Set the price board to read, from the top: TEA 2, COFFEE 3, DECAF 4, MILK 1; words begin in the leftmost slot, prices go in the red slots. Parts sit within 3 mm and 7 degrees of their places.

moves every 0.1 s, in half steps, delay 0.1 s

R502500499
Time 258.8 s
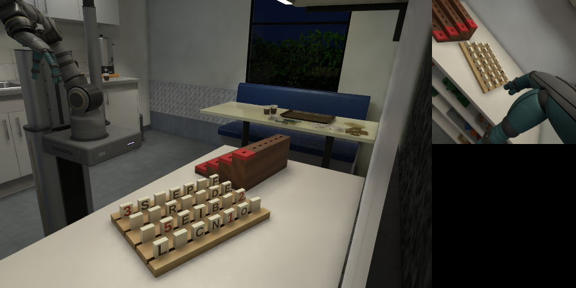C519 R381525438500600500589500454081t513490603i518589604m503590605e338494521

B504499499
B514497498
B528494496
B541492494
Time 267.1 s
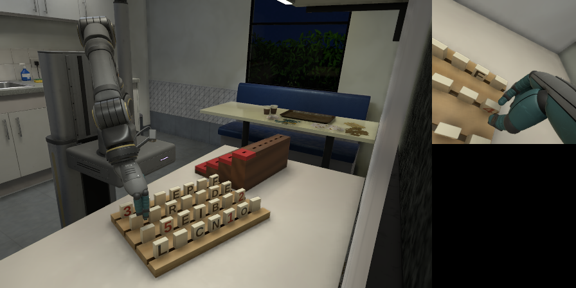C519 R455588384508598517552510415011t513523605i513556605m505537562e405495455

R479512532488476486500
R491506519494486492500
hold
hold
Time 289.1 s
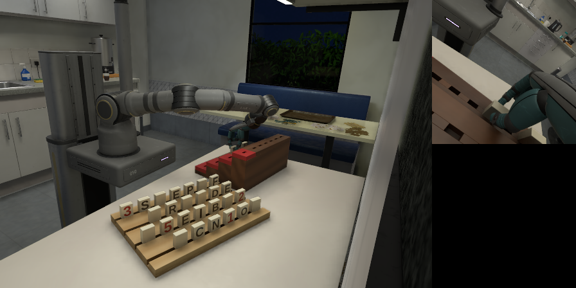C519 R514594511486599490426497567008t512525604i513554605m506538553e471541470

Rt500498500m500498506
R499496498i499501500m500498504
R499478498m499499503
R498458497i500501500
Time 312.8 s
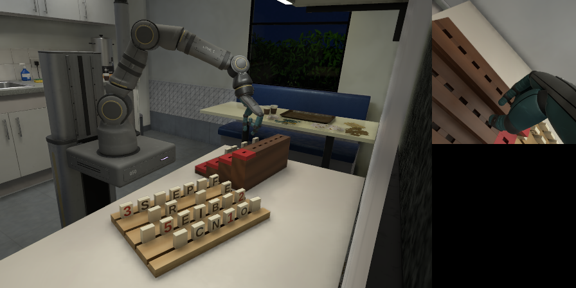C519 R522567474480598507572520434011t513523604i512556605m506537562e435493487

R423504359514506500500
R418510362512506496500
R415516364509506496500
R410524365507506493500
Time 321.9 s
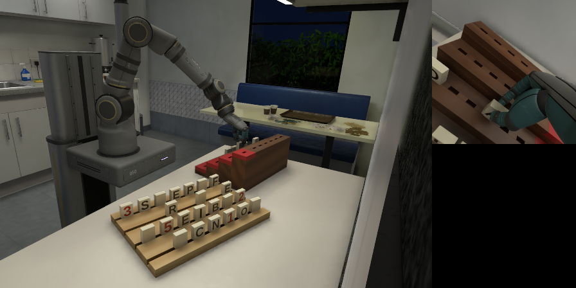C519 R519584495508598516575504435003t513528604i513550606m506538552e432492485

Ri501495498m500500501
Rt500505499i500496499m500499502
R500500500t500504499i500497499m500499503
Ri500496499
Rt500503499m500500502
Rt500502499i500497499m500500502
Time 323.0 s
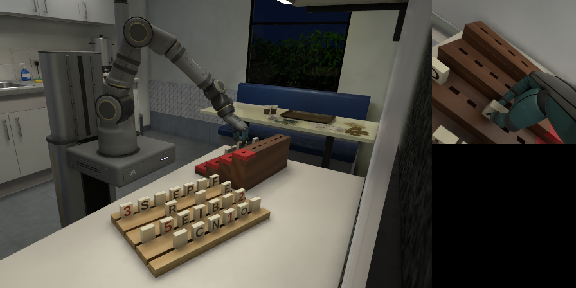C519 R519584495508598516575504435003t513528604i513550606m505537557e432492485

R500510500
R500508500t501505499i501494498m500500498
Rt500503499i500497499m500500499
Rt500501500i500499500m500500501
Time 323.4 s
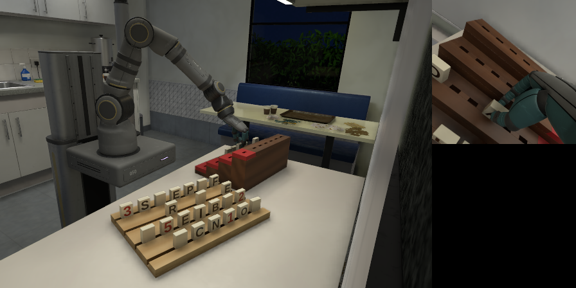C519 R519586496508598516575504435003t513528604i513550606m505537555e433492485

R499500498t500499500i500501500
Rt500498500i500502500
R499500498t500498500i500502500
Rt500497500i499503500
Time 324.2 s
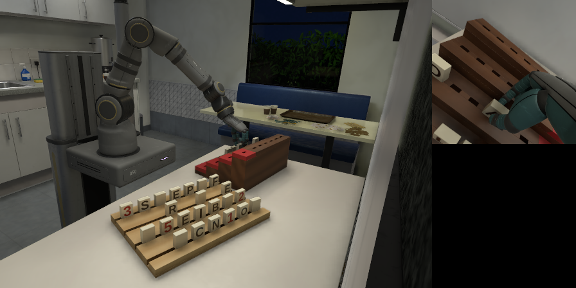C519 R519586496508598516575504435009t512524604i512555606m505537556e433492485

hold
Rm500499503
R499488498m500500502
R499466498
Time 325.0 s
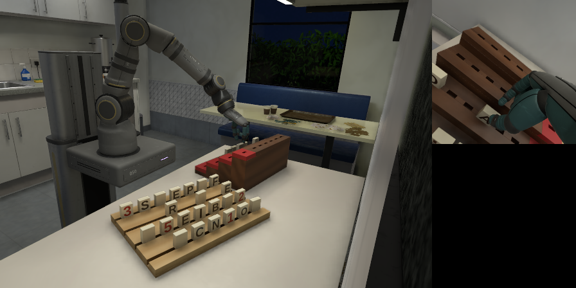C519 R519578493508599515575504434011t512523604i513556606m505537562e428490485

R496450393483504514500
R489460373480506517500
R480474363478506518500
R472486359477508519500
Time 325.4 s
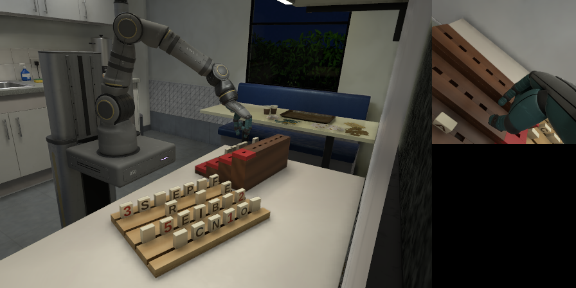C519 R518569476500600505573503432011t512523604i513556606m505536562e425490483

R460498359477508519500
R453510362478508520500
R442528368478506520500
R434544371478506520500
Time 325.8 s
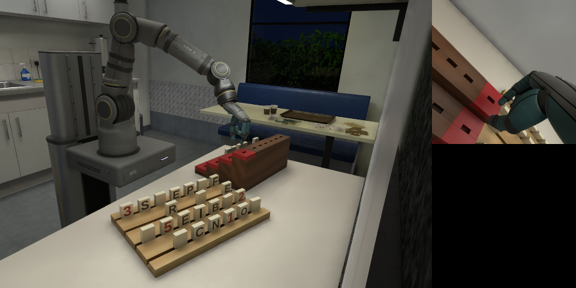C519 R511569452489599492570502428011t512523604i513556606m505536562e425490481

R426560376478506520500
R421570384478508520500
R423572400481506518500
R431570419484506516500
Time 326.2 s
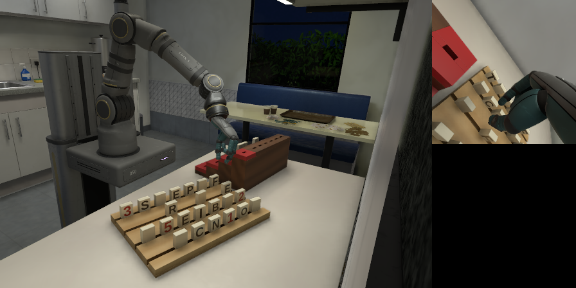C519 R498579431477595480567501425011t512523604i513556606m505536562e427491477

R443560440486504512500
R459546458491502509500
R476528476493502505500
hold
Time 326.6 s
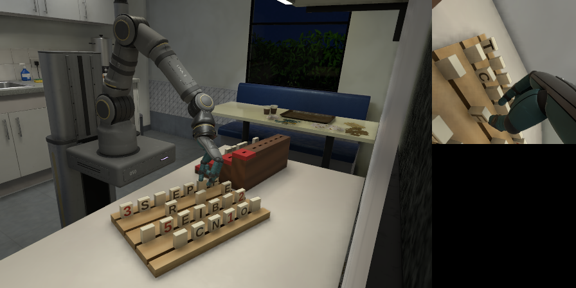C519 R488589421470592474565500424011t512523604i513556606m505536562e431492474

hold
R499500498
hold
hold
R499514498500492500500
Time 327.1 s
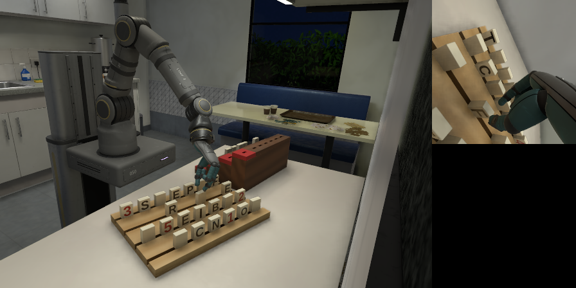C519 R488590420469591474564500424011t512523604i513556606m505536562e431492474

R499528498500486500500
R500536500
R500530500t500503500i500495500
R500518500t501505500i501494500
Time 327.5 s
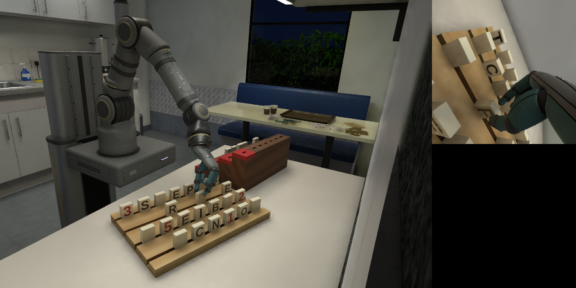C519 R488595420471591472569500428010t512523604i513555606m505536562e433493473

hold
Ri501495499
Rt500506498i501492497m500500498
Rt500507498i501491497m500500497
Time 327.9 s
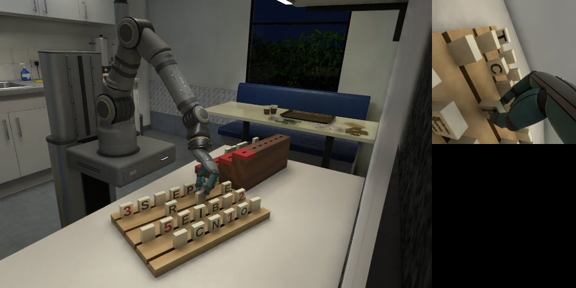C519 R488596420471591472569499428003t513527604i513550605m505536562e433494473

Ri501493498
R500494500t501507498i501493498m500500497
R500486500t501508498m500500497
R500468500t501507498
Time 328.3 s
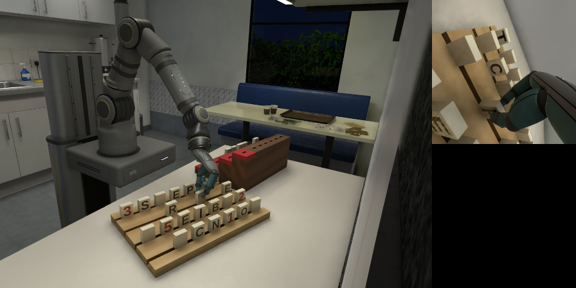C519 R488595420471591472569499428003t513528604i513549605m505537558e433494473

R501450502t500506498i501494498m500500497
R506434515501498502500t500505499
R513426532t500504499i501495499
R524424562500498500500
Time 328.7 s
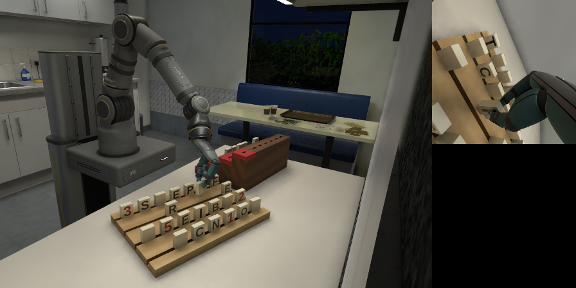C519 R488585422471591472569500428003t513527604i513549605m505537556e427491476

R535426588500496500500i500496499
R542432612t500504499i500497499m500500501
R548438628500496500500t500503499i500498499
R552450637500496500500t500502499m500500502
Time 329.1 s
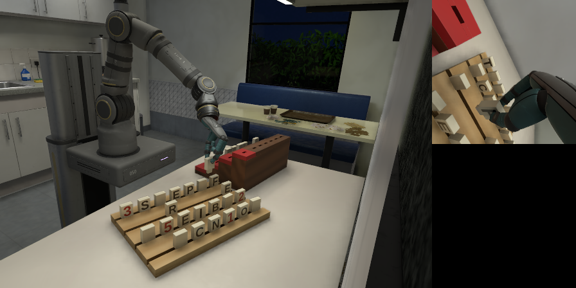C519 R495574439472591471571499430003t513527604i513549606m505537556e422489482

R553460639500494500500t500501500i500498500m500500502
R553474641500494500500t500503499i500497499m500500502
R551482640t501506498i501494498m500500501
R552492637499496498500t501505499i501495498m500500499
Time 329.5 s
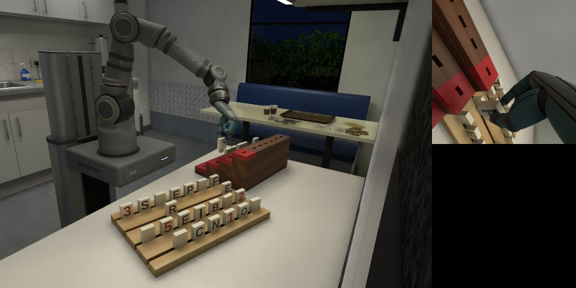C519 R504568463473591469573499432003t513527604i513549605m506537558e425490485

R549500629500496497500t500504499
R542510612502496499500t500507498i501493498
R535518592502496499500t501509498m500500498
R526526565m500500498
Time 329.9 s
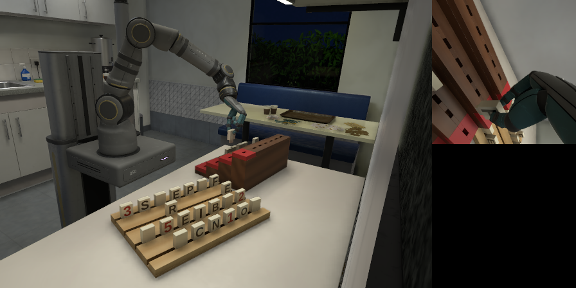C519 R511569483474591469575498433003t513528604i513549605m506537557e435493487

R517532542t501507498m500500498
R508524521500498500500t501505498i501494498m500501498
R503514508t500504499i501495499m500500499
Rt500503499i500496499m500500501
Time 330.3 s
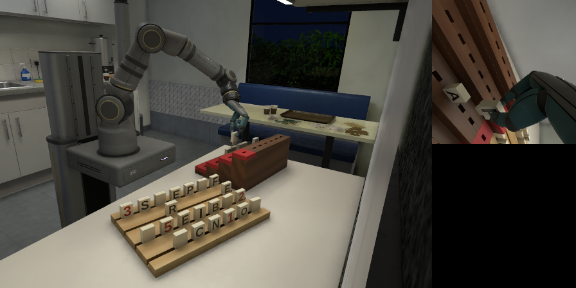C519 R514573489474591468575498434003t513528604i513549606m506537554e440496489

Rm500500502
Rt500503500i500497499m500500503
R500502497t500502500i500498499
R500522497498498497500m500500503
R499544498497496495500
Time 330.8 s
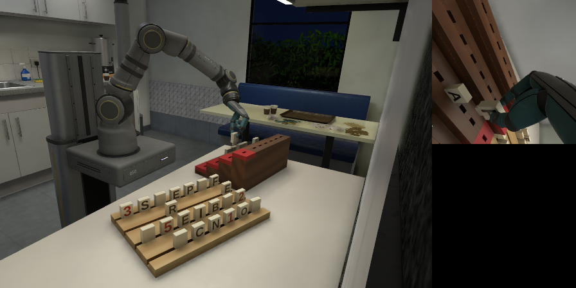C519 R514574489475591468575498434004t513527605i513549606m506537557e440496489

R499552498t500502500i500498500m500500502e519512496
R499542498
R500526497499498498500t500501500i500498500m500500502
R499518496
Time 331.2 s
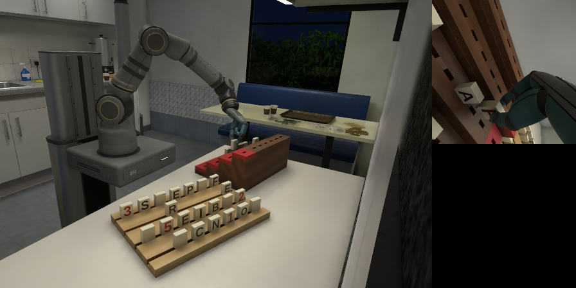C519 R514581489477591466576496436004t513527605i513550606m506537560e444498488

R499514498
R499512498
R499508498
Ri500499499
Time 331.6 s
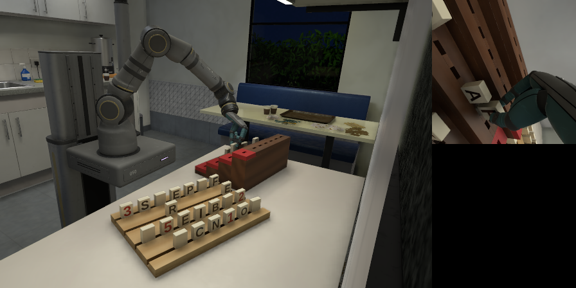C519 R514584489478591466577495436004t512526605i513549606m506537561e444498489

hold
hold
hold
R500504497
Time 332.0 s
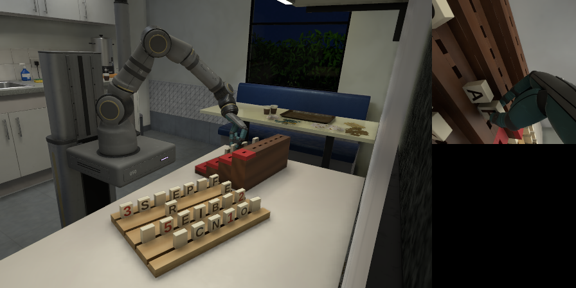C519 R514584489478591466577495436005t512526605i513550605m506537561e444498489

R500510497
R499510498
R497508500
Rt500501500i500499500
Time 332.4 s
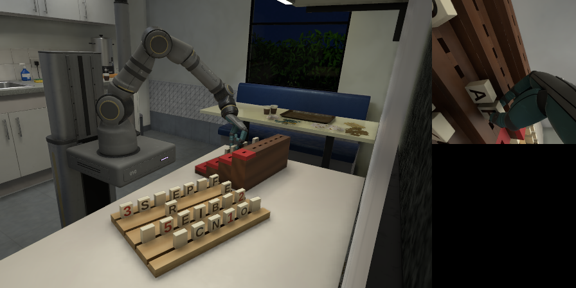C519 R514586489478591466577495436005t512526605i513550605m506537561e445499489

Rt500499500i500501500
Rt500498500i500502500
Rt500497500i500502500
Rt500497500i500503500
Rt500496500i499504500
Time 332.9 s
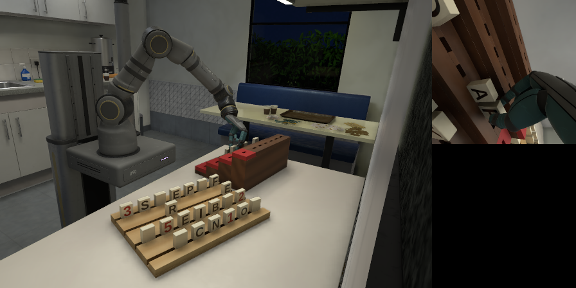C519 R513586489478591466577495436008t512524605i513552606m506537561e445499489

Rt500498500
Rm500500501
Rt500501500i500501500
R500494497
R500476497
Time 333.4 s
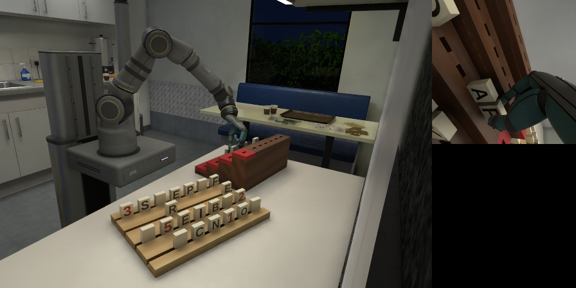C519 R514586489478591466577495436011t512522605i513555606m506537562e445499489

R498458494
R492448481
R482450461501502502500
R468458430501504502500
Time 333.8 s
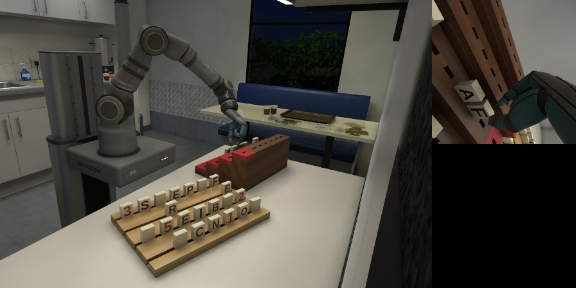C519 R512579487478591466577495436011t512523605i513555606m506537562e440496488

R455464404501506502500
R442474379501506502500
R435480362501506502500
R431488353501506502500
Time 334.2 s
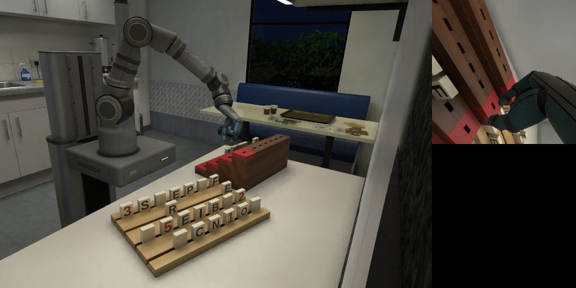C519 R504574469476591467575496434011t512523605i513555606m506537562e428490485

R429496350501506502500
R429504350501508502500
R429512350
R431520348501508502500
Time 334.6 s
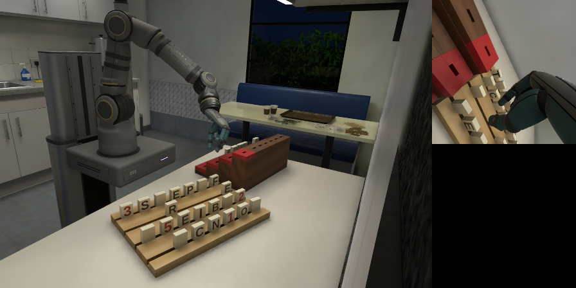C519 R492574444474592469572497431011t512523605i513555606m506537562e418488484

R432526350
R430532351501508502500
R430534351
R429536350501508502500
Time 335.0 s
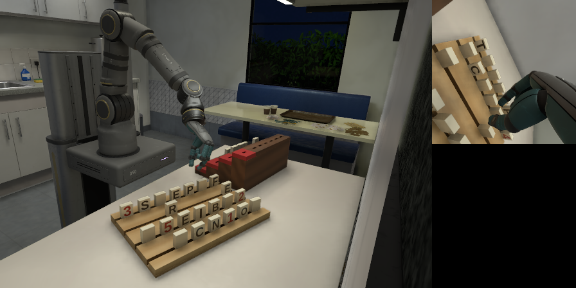C519 R480579419472592471569499428011t512523605i513555606m506537562e418489480

R429536350
R431536353500506500500
R434534361498506501500
R444532378498506501500
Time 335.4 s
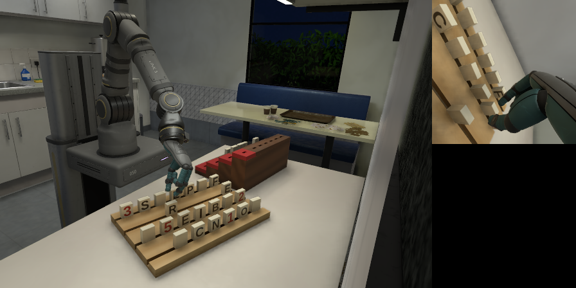C519 R468585394470592473567499426011t512523605i513555606m506537562e424491470

R454528400
R468522427500504500500
R478514452
R489508474
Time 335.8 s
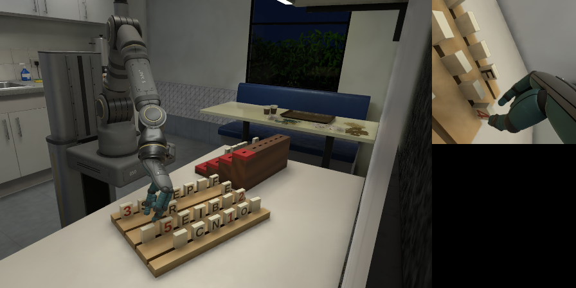C519 R462590380469591474565500424011t512523605i513555606m506537562e428495462

hold
hold
hold
hold
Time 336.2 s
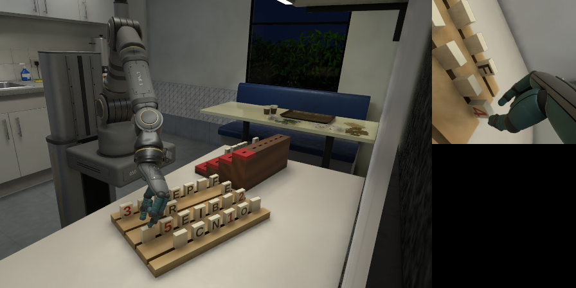C519 R461590378469591474565500424011t512523605i513555606m506537562e428495461

hold
R502514499
R502528499500498500500
R502534499
R500530500t500505500i500496500
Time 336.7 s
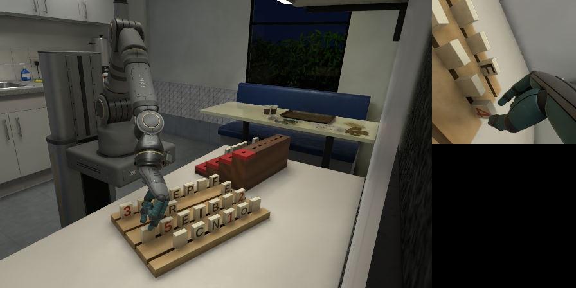C519 R461594378469591473565500424011t512523605i513555606m506537562e431497461

R499518498t501505499i501497499
Rt501509498i501493498m500499499
Rt500502500i500499500m500499500
Rt500505499i500496500
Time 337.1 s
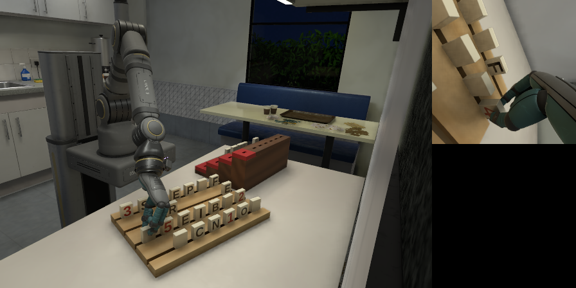C519 R461596378470591473565500424003t513528604i513551605m506537562e432498460

Rt501507498i501493498m500500497
hold
Rt501508498i502492498
Ri501493498m500500497
R500494500
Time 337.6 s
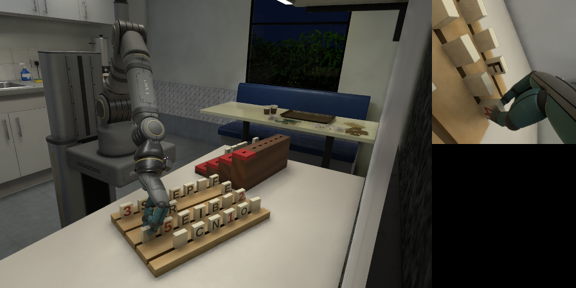C519 R461596378470591473565500424002t513529604i514550605m506537559e432498460

R500486500t500507498m500500497
R502468499t500506498i501494498
R502448499t500505499i501495499m500500498
R502426499t500504499
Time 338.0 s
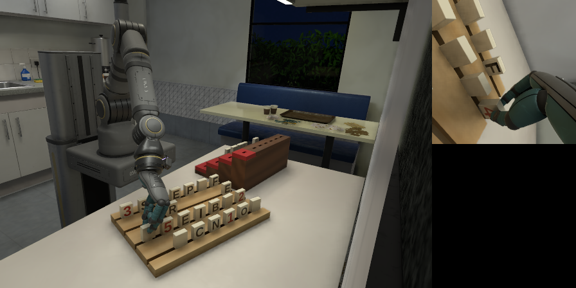C519 R461593378470591473565500424002t513529604i513550605m506537556e430496461

R500410503i500496499
R510410515t500503499i500497499m500500501
R522420531501498502500t500502499m499500502
R543436555501496502500i500498499m499500503
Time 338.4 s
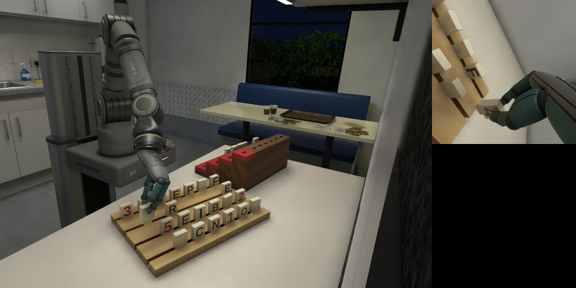C519 R462579379470591473565499424003t513529605i513551605m506537555e421492466

R558450576500496500500m500500503
R571460602500494500500t501504499i501497499
R575468618500494500500t501507498i501493498m500500501
R578476629500492500500t501508498i501492498m500500498
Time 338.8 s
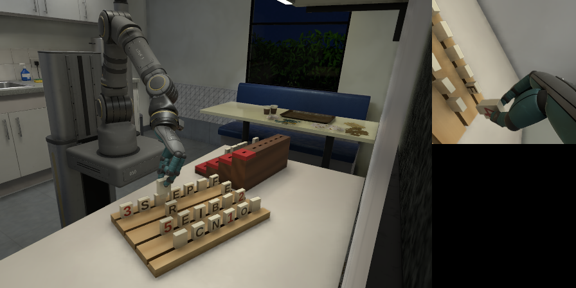C519 R472570393470591472567499426003t513528604i513551605m506537558e418489475

R574482634500492500500
R569486637500492500500m500500497
R563490639500494500500
R557494641502494499500t501506498i501494498m500500498
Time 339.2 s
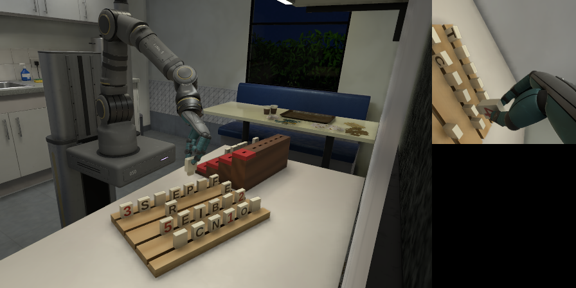C519 R484567415472591470571499429002t513529604i513550605m506537556e416488482

R553498641502494499500t501505499i501495499m500501499
R548500645502492499500t500504499i500496499m500501500
R542502647500492500500t500503499i500497499m500500501
R535506644500492500500m500500502
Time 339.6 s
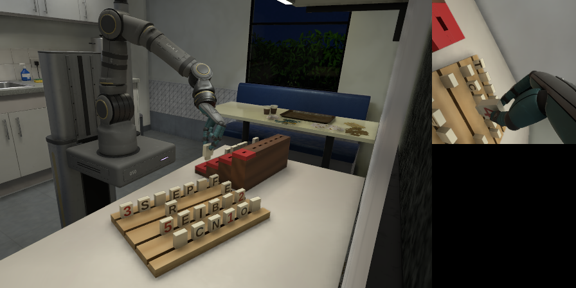C519 R493566440474591469573498432003t513529604i513550606m506537555e416488485

R527512637500494500500t500502499i500498499m500499503
R520518620500494500500
R516522599t500504499i501496499
R509530572t500507499i501493498m500500499
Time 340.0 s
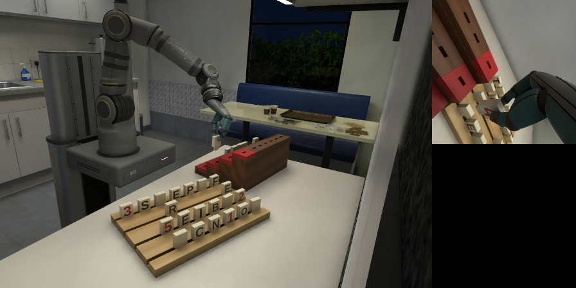C519 R498568463475591467576498435003t513528604i513551605m506536558e419488486

R506532547503498500500t500508498i501492497m500500498
R503526525t501508498m500500497
Rt501507498i501493498
Rt501506498i501494498m500501498
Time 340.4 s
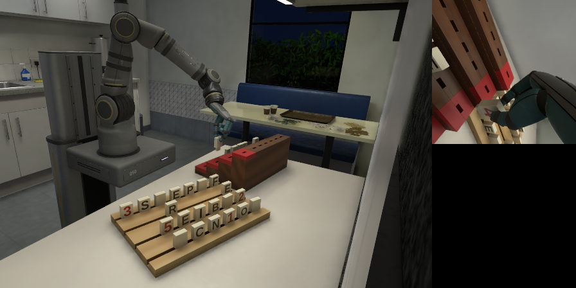C519 R499573471475591468577498436002t512529604i513550605m506536556e423489485

hold
hold
R499524496500502497500
R498546497500504497500t501508498i501493498
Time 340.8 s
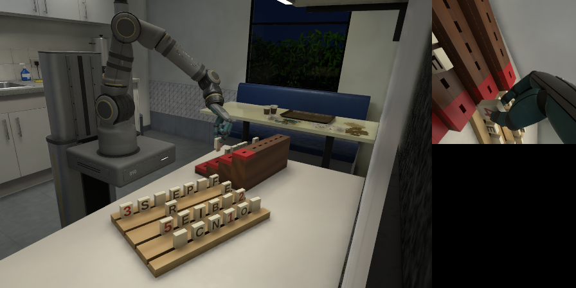C519 R499574471475591468577498436002t512529604i513550605m506537554e423489485

R498556497
R499544498m500500499
R500528497500502500500i501492498
R499518498t501507498i501493498
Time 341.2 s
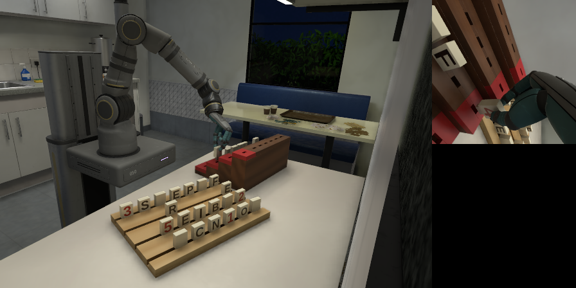C519 R498582471475592469575498434002t513529604i513550605m506537554e428491484

R500512497t501506498
R499512498t501505499i501495499m500500501
Rt501504499i501496499m500500502
Rt500503499i500497499m500500503
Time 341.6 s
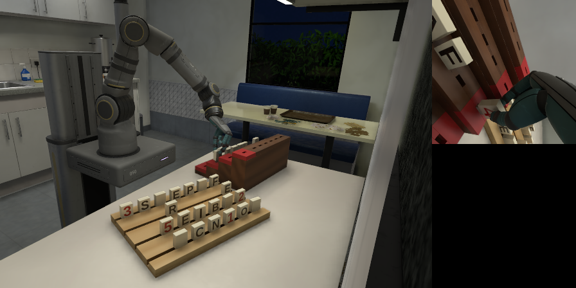C519 R498584471475592469575498434003t513529605i513550605m506537554e430491483

Ri500497499m500499503
Rt500502499i500498499m500499503
Rm500500503
R500500497t500504499i500496499
R500506497t501507498i501493498m499500500
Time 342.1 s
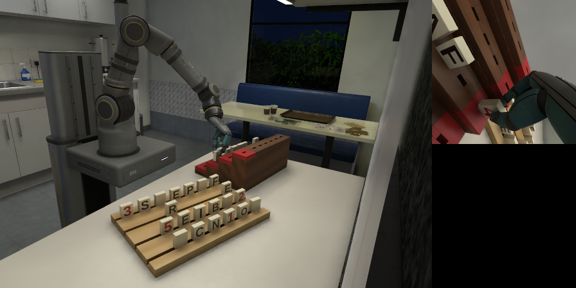C519 R498584471475592469575498434003t513528604i513551605m506537558e430491483

R500510497t501509498i501492498m500500498
R500510500
R498506501t501506498i501494498
Rt500502499i500498499m500500501
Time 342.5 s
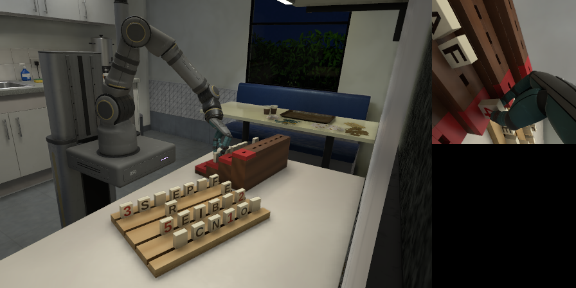C519 R498586471475592469575498434002t513529604i513550605m506537557e431492483

R499502498t500499500i500501500
Rt500498500
Rt500498500i500502500
Rt500497500i500502500
